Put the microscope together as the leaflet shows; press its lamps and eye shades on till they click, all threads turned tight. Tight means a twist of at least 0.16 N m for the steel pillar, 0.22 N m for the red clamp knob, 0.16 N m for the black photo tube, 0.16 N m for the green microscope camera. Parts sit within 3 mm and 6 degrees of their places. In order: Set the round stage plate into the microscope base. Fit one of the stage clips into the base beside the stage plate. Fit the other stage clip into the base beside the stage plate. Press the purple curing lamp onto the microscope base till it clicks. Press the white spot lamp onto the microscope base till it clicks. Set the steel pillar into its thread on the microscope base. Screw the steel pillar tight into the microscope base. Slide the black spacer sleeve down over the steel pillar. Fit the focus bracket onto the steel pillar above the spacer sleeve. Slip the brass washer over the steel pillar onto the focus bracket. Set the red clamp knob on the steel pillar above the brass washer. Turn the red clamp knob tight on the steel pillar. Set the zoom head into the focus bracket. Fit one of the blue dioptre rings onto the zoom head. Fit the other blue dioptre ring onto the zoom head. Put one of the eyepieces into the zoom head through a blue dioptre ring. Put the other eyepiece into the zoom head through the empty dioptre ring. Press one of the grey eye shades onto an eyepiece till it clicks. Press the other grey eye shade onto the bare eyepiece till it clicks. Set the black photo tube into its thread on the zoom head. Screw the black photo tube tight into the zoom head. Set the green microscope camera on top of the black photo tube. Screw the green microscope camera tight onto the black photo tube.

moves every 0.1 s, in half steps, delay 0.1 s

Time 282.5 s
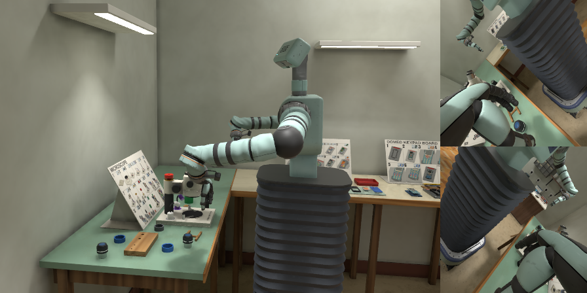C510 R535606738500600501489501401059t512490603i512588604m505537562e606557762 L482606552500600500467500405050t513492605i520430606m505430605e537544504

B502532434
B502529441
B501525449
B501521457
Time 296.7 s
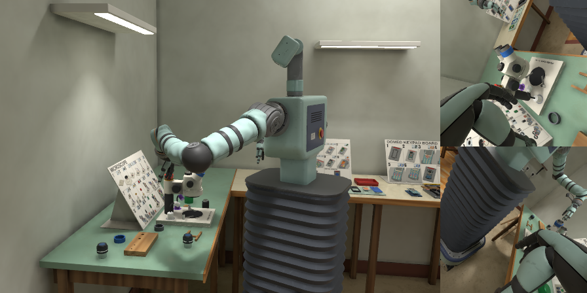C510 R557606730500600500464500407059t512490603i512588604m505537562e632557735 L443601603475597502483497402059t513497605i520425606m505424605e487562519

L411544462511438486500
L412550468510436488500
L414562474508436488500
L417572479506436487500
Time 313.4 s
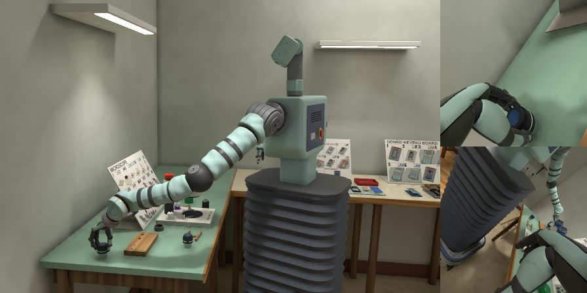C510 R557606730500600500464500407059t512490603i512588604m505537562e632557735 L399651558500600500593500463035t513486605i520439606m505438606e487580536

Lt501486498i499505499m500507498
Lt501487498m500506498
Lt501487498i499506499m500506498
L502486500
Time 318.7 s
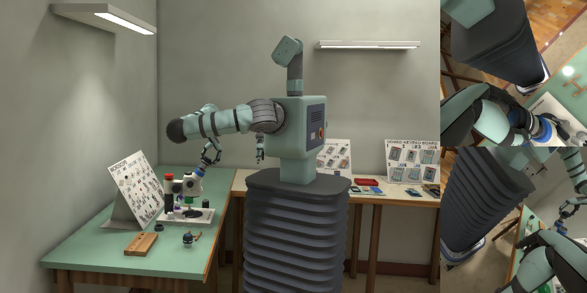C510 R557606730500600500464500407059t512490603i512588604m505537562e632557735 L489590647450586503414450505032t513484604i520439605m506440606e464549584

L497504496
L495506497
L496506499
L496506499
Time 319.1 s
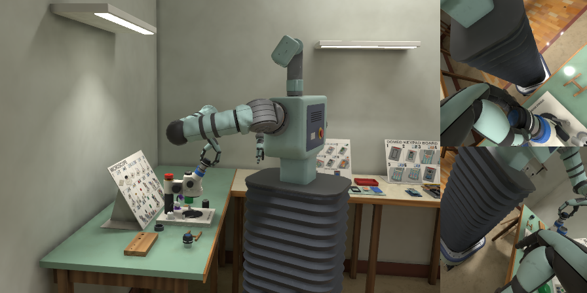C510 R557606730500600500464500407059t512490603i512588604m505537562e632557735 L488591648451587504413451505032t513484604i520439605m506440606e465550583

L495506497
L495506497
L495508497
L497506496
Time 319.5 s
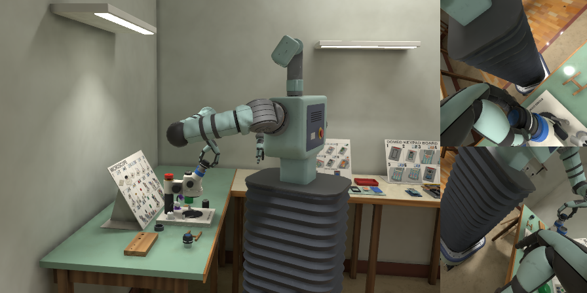C510 R557606730500600500464500407059t512490603i512588604m505537562e632557735 L487593648451587504413451505032t513484604i520439605m506440606e465552582

L497506496
L496506499
L496506499
L497506496
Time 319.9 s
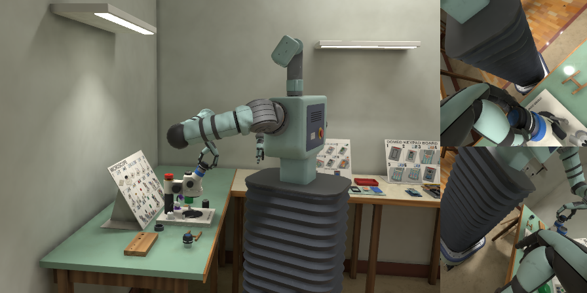C510 R557606730500600500464500407059t512490603i512588604m505537562e632557735 L485596648451587504413450505032t513484604i520439605m506440606e465554582

L497504496
hold
L502498498
hold
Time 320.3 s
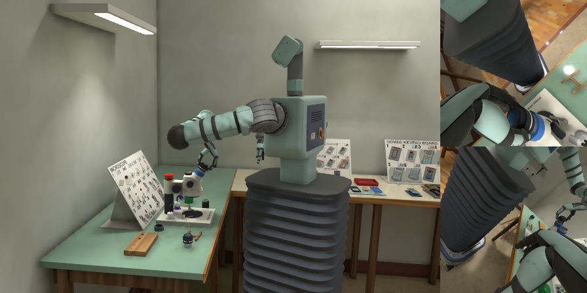C510 R557606730500600500464500407059t512490603i512588604m505537562e632557735 L485596648450587504413450505032t513484604i520439605m505440606e466554582

Lt500483496i499507499m500509497
hold
hold
hold
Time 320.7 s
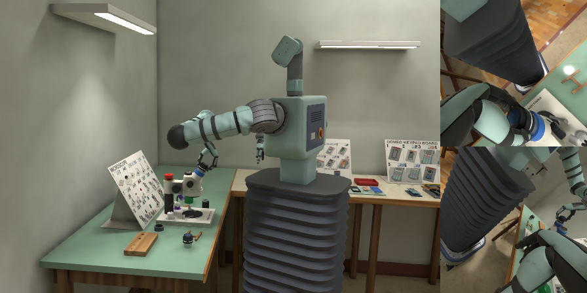C510 R557606730500600500464500407059t512490603i512588604m505537562e632557735 L485596648451587504413450505032t512484604i520439605m506440605e466554582

Lt500486498i499506499m499507498
Lt500495499i500502499m500503499
Lt500501500i500499500m500499500
Lt500501500
Lt500501500i500498500m500498500
Lt500502500i500497500m500498500
Lt500505500i500494500m500494500
Lt500505500m500493500
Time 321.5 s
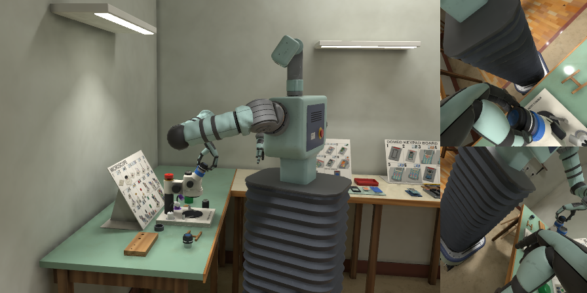C510 R557606730500600500464500407059t512490603i512588604m505537562e632557735 L485596648451587504413450505038t512487604i520436605m505437606e466554582

Lt500502500m500495500
hold
L502496498
L506490497
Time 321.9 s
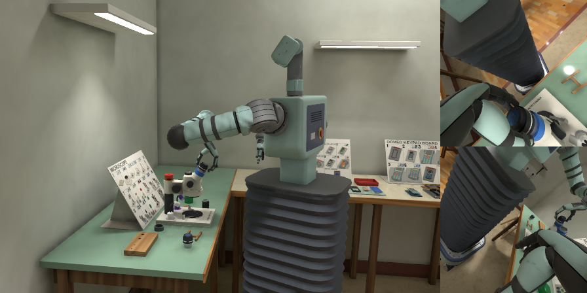C510 R557606730500600500464500407059t512490603i512588604m505537562e632557735 L485596648451587504413451505046t512491605i520432605m505431606e466554582

L509482496
L511476496
L513472495
L514472489
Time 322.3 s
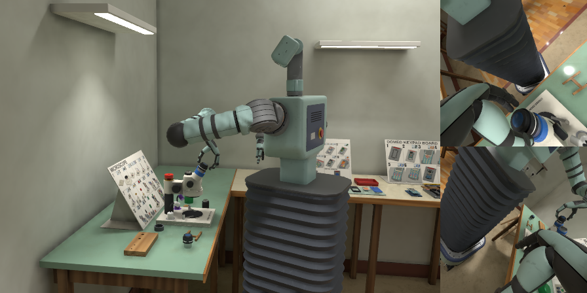C510 R557606730500600500464500407059t512490603i512588604m505537562e632557735 L487592648451587504413450505046t512490605i520432605m505431606e465550583

L512474479500500498500t500501500i500498500m500498500
L501486451499502494500t500504500i500495500m500496500
L487498421500502490500
L476512399499500486500e501516390
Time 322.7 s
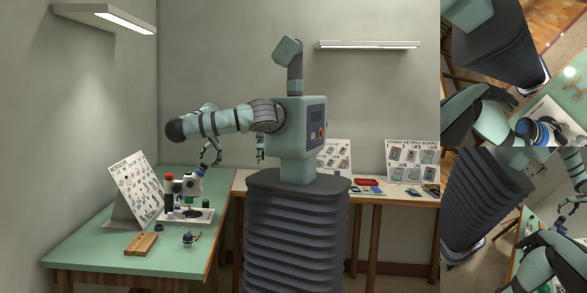C510 R557606731500600500464500407059t512490603i512588604m505537562e632557735 L489589640453588504412453506051t512492605i520429605m506429606e463548573

L472522385497500482500e511518378
L469530382496502478500e524520373
L468538386496502478500
L469546392496502478500
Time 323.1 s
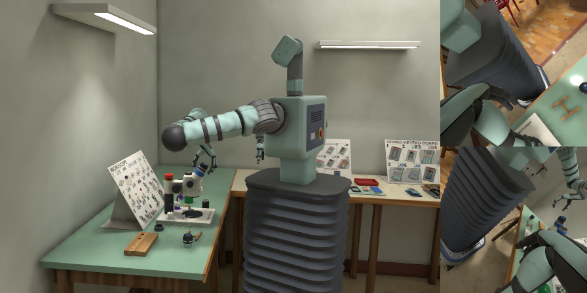C510 R557606730500600500464500407059t512490603i512588604m505537562e632557735 L483594616466594504406466507054t512494605i520427605m506427606e468552545

L470556396496502478500
L471566404496502478500
L475578411496502478500
L478590427496502480500
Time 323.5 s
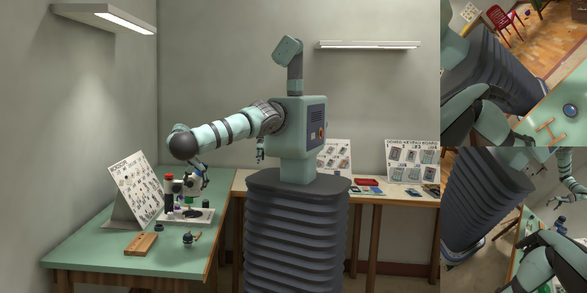C510 R557606730500600500464500407059t512490603i512588604m505537562e632557735 L476608594483599502402483509054t512494605i520427605m506427606e478555527

L483598442499502482500
L488594460499502484500e525558503
L494586477498502488500
L498568488497502494500
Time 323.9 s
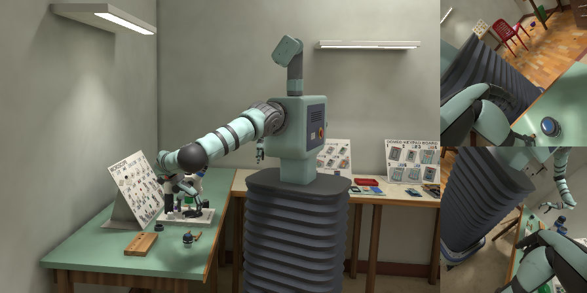C510 R557606730500600500464500407059t512490603i512588604m505537562e632557735 L473629583498600501401497510054t512494605i520427605m506427606e483566527

L501548494498500498500
L502524498500500500500
hold
hold
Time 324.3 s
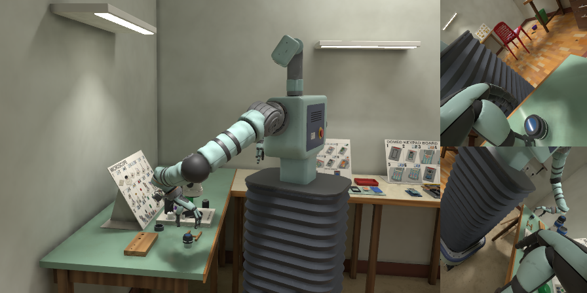C510 R557606730500600500464500407059t512490603i512588604m505537562e632557735 L473639582500600500401500511054t512494605i520427605m506427606e484570529

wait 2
L502498500
L502500502
hold
L500498500
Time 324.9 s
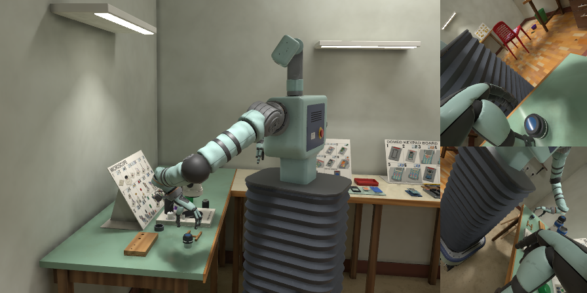C510 R557606730500600500464500407059t512490603i512588604m505537562e632557735 L473639583500600500401500511054t512494605i520427605m506427606e484571529

hold
hold
L504514497
L504532497
L502538498500500498500
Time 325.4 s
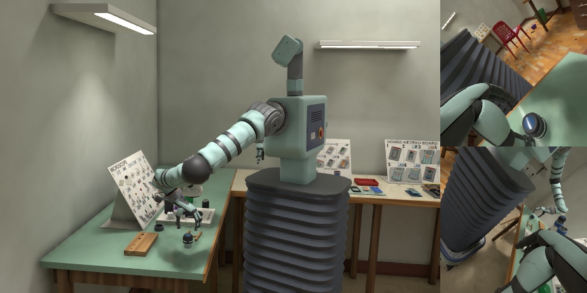C510 R557606730500600500464500407059t512490603i512588604m505537562e632557735 L473643582500600500401500511054t512494605i520427605m506427606e485573531

L502536498
L502532498
L502526498
L502512500
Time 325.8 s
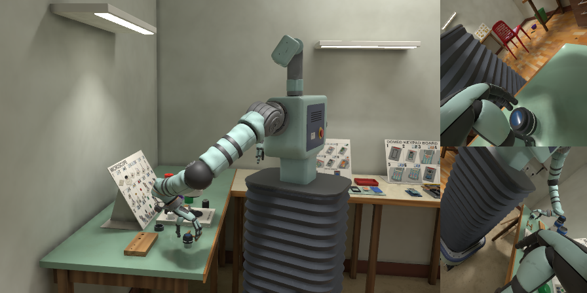C510 R557606730500600500464500407059t512490603i512588604m505537562e632557735 L473651582501600500401501511054t512494605i520427605m506427606e487577533

L502502500
hold
Lt500497500i500503500m500503500
Lt500495500i500505500m500505500
Li500505500m500505500
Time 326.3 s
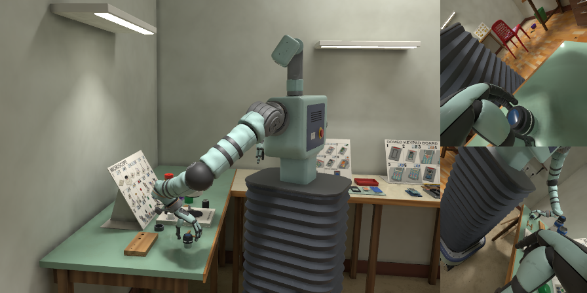C510 R557606730500600500464500407059t512490603i512588604m505537562e632557735 L473651582501600500401501511050t512492605i520429605m506430606e487578534

Lt500495500i500505500m500505500
Lt500496500i500505500m500506500
Lt500496500i500505500m500506500
Lt500496500i500505500m500506500
